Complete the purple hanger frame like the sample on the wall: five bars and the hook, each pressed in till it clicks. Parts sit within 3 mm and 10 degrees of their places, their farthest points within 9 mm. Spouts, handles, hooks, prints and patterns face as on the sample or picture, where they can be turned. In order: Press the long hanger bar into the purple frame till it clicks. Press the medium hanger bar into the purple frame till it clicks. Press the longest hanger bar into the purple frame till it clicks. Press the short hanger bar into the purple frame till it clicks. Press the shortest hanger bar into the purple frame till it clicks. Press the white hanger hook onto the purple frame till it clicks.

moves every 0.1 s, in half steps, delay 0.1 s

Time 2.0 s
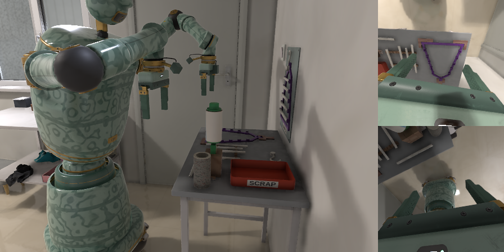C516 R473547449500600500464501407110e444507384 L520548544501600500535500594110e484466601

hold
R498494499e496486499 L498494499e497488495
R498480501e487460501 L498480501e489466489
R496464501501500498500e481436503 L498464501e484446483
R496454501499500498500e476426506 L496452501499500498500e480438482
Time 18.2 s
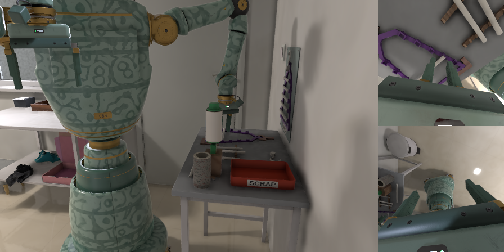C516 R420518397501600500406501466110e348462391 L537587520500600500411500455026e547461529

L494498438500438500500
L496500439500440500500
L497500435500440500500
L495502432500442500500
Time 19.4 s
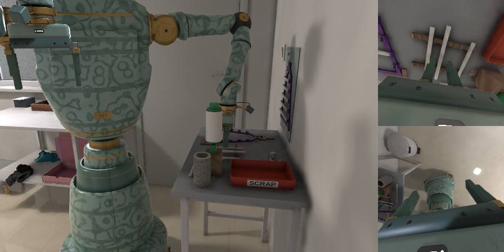C516 R420518397501600500406501466110e348462391 L535590489499600500482500402026e549477529

L501506502
L501514502501500498500
L501526502
L500534500499500498500
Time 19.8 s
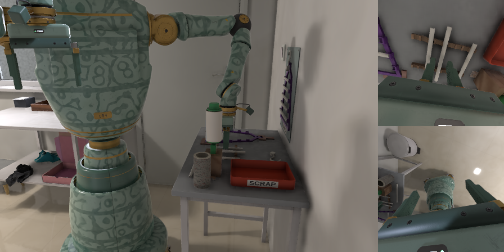C516 R420518397501600500406501466110e348462391 L535593489500600500482500402026e549480530

L500530500
L500518500
L500508500
hold
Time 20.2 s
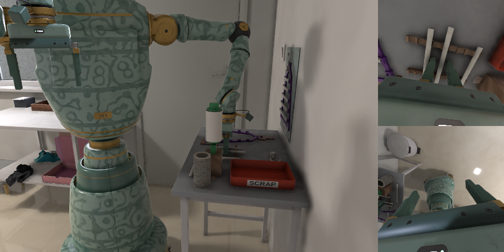C516 R420518397501600500406501466110e348462391 L535598489501600500482500402026e549486531

hold
L500498500500500500474
hold
hold
L499500502
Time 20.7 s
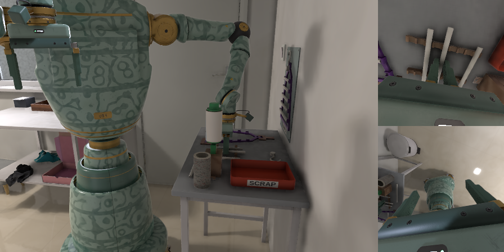C516 R420518397501600500406501466110e348462391 L535598489501600500482500402009e549486531

L499498502
L499482502
L499466502
L500460500
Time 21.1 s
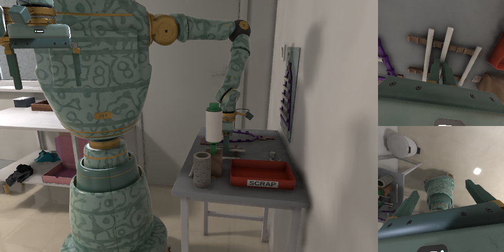C516 R420518397501600500406501466110e348462391 L535594489501600500482500402008e549481530

L498462499
L500476500
hold
hold
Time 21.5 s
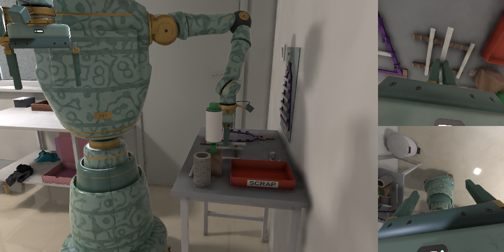C516 R420518397501600500406501466110e348462391 L535589489501600500482500402008e549476529

hold
hold
L501496511500506500500
L506492524500516500500
L509490544500528500500
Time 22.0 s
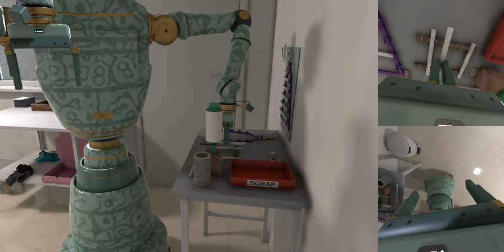C516 R420518397501600500406501466110e348462391 L536588491501600500476500403008e549473529

L512492557500540500500
L514496564499550502500
L516498564499556502500
L516498564500558500500
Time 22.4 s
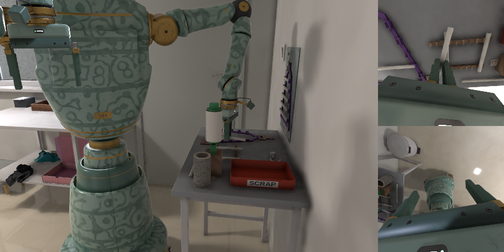C516 R420518397501600500406501466110e348462391 L539587504500600499443500418008e548464527

L515500562500556500500
L515500562500558500500
L514500557500558500500
L514502557500558500500
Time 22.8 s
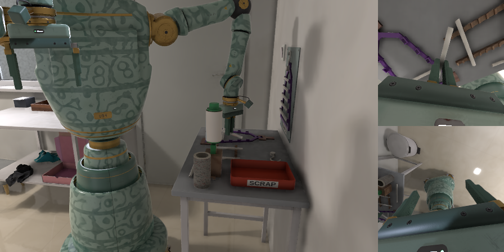C516 R420518397501600500406501466110e348462391 L542587517500600500414500450008e547461527

L513504559500558500500
L515508562500556500500
L516512564500556500500
L515516562501552498500
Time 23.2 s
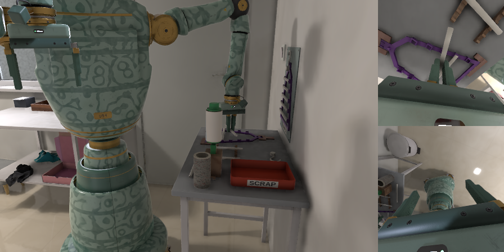C516 R420518397501600500406501466110e348462391 L546589531500600500400500491008e546462532

L514518557501546498500
L511518544500534500500
L507514529500520500500
L503508513
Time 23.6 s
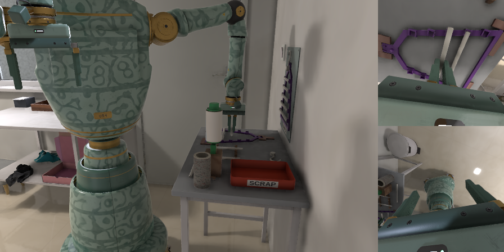C516 R420518397501600500406501466110e348462391 L548593541500600500402500517008e544466538

L501502504500502500500
hold
hold
L499506502
L499512502
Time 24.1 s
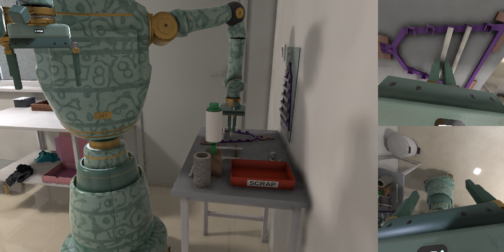C516 R420518397501600500406501466110e348462391 L548594541500600500402500518008e544467539

L500514500
L498514499
L498512499
L500510500
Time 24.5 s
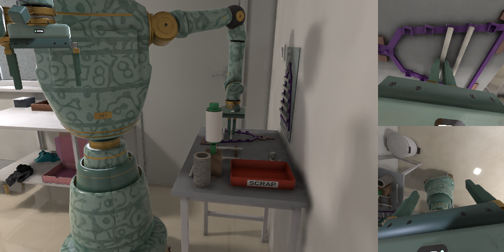C516 R420518397501600500406501466110e348462391 L548597541500600500402500518008e545470539

L500510500
L500510500
L499510502
L499512502
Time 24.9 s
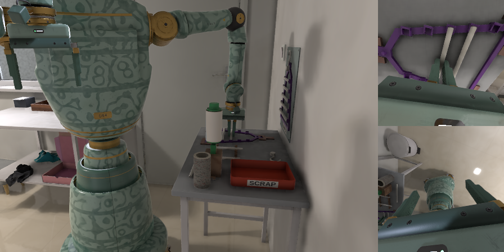C516 R420518397501600500406501466110e348462391 L548599541500600500402500518008e545472539

hold
hold
L500504500
L500498500
L500496500
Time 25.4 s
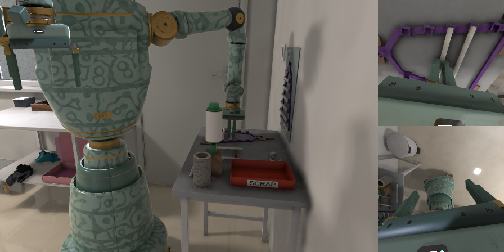C516 R421518397501600500406501466110e348462391 L548599541500600500402500518008e545471539

hold
hold
hold
L499500502
L499502502500500500516
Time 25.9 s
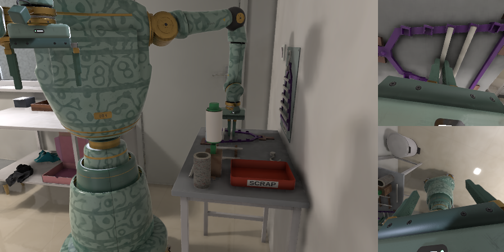C516 R420518397501600500406501466110e348462391 L548598541500600500402500518008e545471539

hold
hold
L500500500
L498498499
L497488497
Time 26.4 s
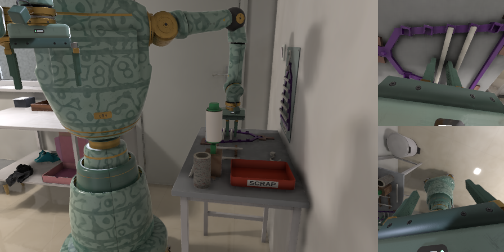C516 R420518397501600500406501466110e348462391 L548599541500600500402500518024e545471539

L494474492500500500509
L483462471496500501500
L467454444491500502500
L455462422487500501500
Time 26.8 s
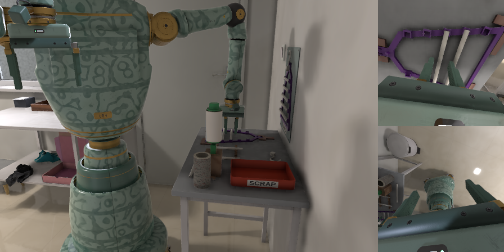C516 R420518397501600500406501466110e348462391 L545592537500600498402500518033e544464537

L444476407485500502500e497484497
L442486400482500504500
L442490398480500505500
L440494397478500505500
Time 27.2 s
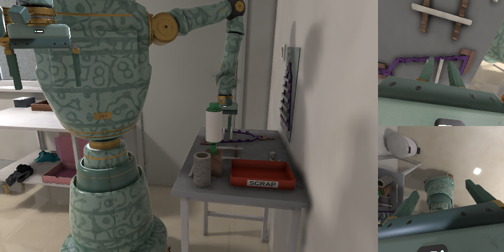C516 R420518397501600500406501466110e348462391 L534587516498599487402500518033e544463536

L441498395478500505500
L441498395478500505500
L440498397481500503500
L438500397481500503500
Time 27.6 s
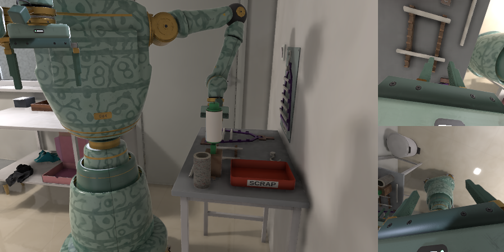C516 R420518397501600500406501466110e348462391 L520587494495596471402500518033e547473535

L443504402481500503500
L448508408482500504500
L453512419487500503500
L467514444
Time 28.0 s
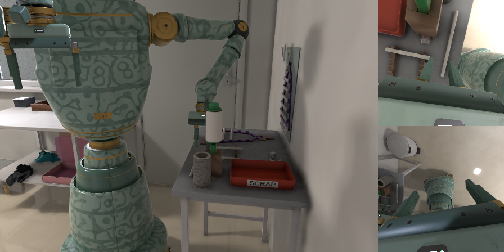C516 R420518397501600500406501466110e348462391 L508589473492591459402500518033e549490531

L481512470496500501500
L491506487
hold
hold
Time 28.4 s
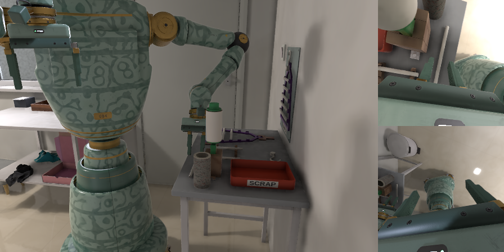C516 R420518397501600500406501466110e348462391 L504591466492590457402500518033e548496530

hold
L501506502
L501514502
L499524502500502500500
L499532502
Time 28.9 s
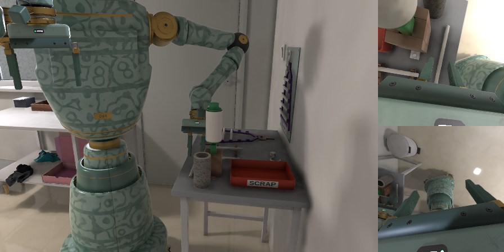C516 R420518397501600500406501466110e348462391 L504593467492590457402500519033e548498529

L499528502
L500518500
hold
hold
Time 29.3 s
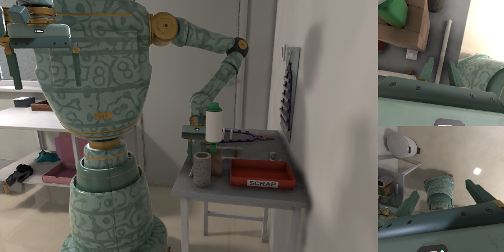C516 R420518397501600500406501466110e348462391 L505598467491590457402500519033e547501529

L499500502500500500467
hold
hold
hold
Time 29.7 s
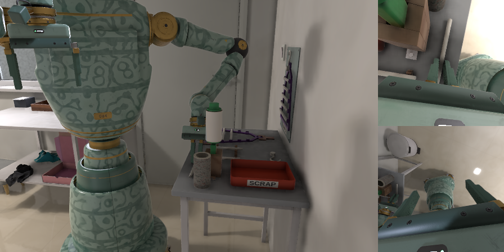C516 R420518397501600500406501466110e348462391 L505599467491590457402500519009e547501529

L498496499
L498482499
L500466500
L502460501
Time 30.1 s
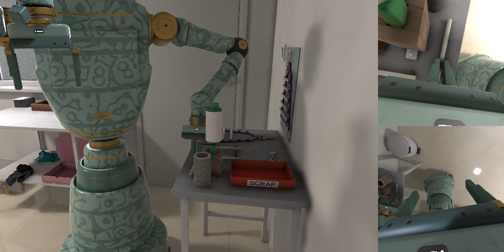C516 R420518397501600500406501466110e348462391 L504596467491590457402500519008e548498529

L500462500
L500476500
hold
hold
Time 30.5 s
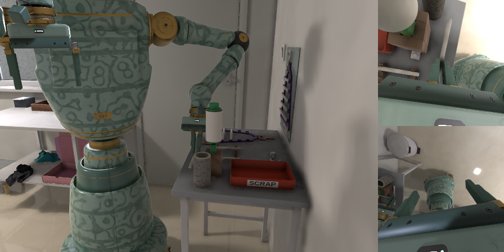C516 R420518397501600500406501466110e348462391 L504590467492590457402500519008e548494530

hold
hold
L503494513
L508488531
L517486560
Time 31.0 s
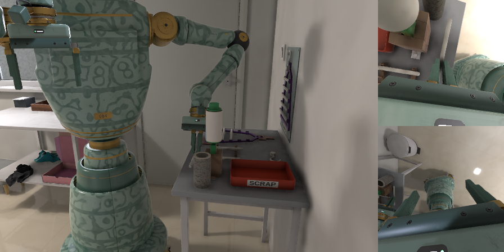C516 R420518397501600500406501466110e348462391 L505589469491590457402500519008e549491531

L527488586
L534492606
L537496611498498499500e484436531
L537498617
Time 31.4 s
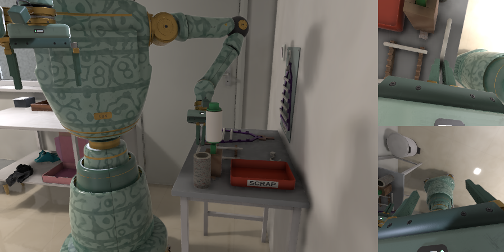C516 R420518397501600500406501466110e348462391 L512587488492590457402500519008e547475537

L537500617
L535502617
L535502617
L535504619
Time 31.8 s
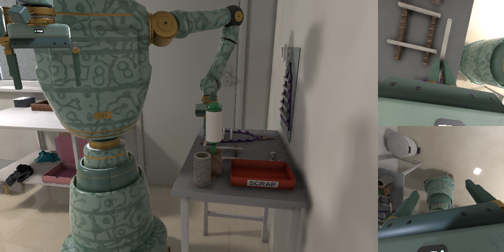C516 R420518397501600500406501466110e348462391 L520587514493590456402501518008e543467543

L533508616
L532514606
L529518595502498501500e514542485
L521518570e515546481
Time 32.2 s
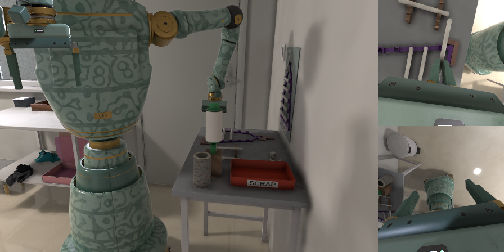C516 R420518397501600500406501466110e348462391 L528589538492590456402500519008e545473541

L512516540
L506510518
L501504504
hold
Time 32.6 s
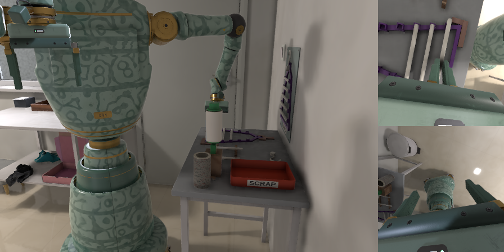C516 R420518397501600500406501466110e348462391 L530592546492590457402500518008e546478539

hold
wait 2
L501500498
hold
hold
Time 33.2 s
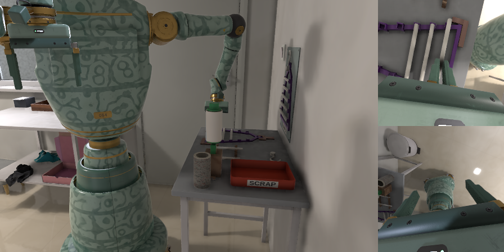C516 R420518397501600500406501466110e348462391 L530592546492590457402500518008e546478539

hold
L499506502500502500500
L501512504
L501514504500502500500
L499514502
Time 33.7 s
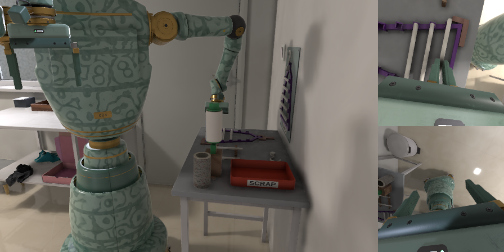C516 R420518397501600500406501466110e348462391 L530594546492590457402500519008e546480539

L499512502
L499510502
L500510500
L500510500
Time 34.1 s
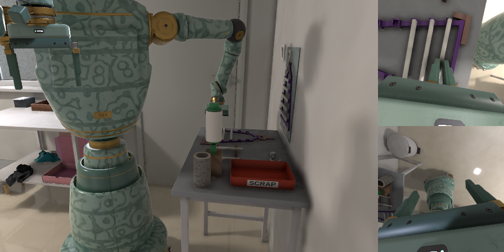C516 R420518397501600500406501466110e348462391 L530596546492590457402500519008e546483539

L500510500
L500514500
hold
hold
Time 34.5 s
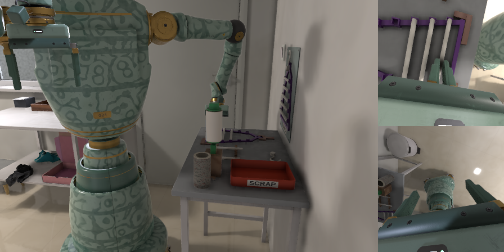C516 R420518397501600500406501466110e348462391 L530597546492590457402500519008e546483539

L500506500
L500498500
L500496500
L498496499
L498496499
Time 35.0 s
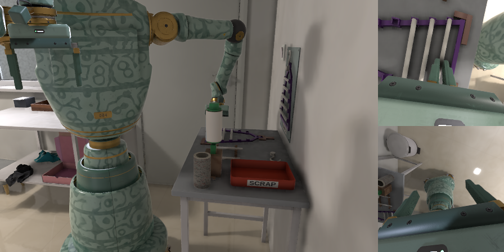C516 R421518397501600500406501466110e348462391 L530596546491590457402500519008e546483539

hold
hold
hold
L500500500
L500504500500500500516
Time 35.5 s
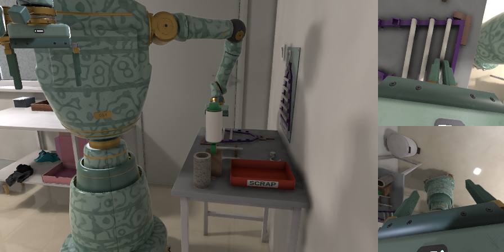C516 R420518397501600500406501466110e348462391 L530596546491590457402500519008e546483539

hold
hold
hold
hold
hold
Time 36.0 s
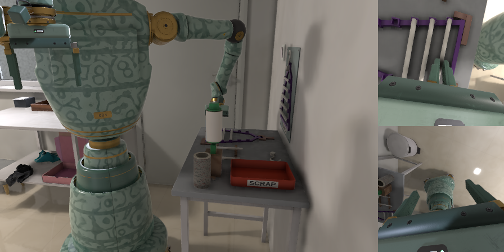C516 R420518397501600500406501466110e348462391 L530597546491590457402500519023e546483539

L499500502
hold
L500496500500500500509
L501486496
L501474490500496500500
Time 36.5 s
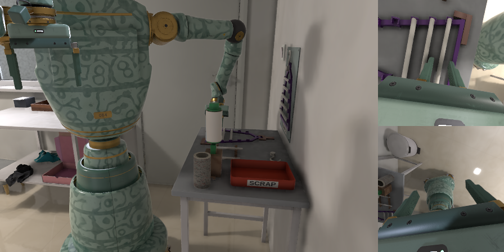C516 R420518397501600500406501466110e348462391 L530596546491590457402500519033e546482539

L506464470504480499500e499446498
L511460449511460499500e495430497
L514470440516448500500e489434501
L513484435516442500500
